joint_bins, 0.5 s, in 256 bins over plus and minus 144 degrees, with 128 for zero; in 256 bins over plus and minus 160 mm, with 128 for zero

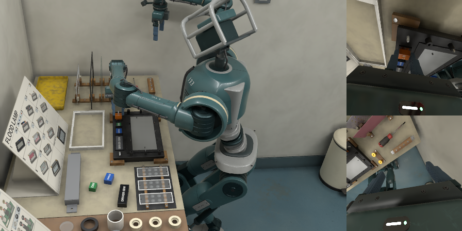R joints -6 120 24 101 -57 99 -158, 363 -399 310, 0 0 -100, 0 -100 0, 110. L joints 91 -9 -101 61 -84 103 -2, 450 -36 63, -13 35 -93, -95 -32 1, 29. Torso joints 305. Base. Camera -35 1341 1124, 13 -80 -59, -97 -21 7

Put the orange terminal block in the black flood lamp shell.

128 128 128 128 128 128 128 255 127 128 128 128 128 127 128 41 128 128 128 128
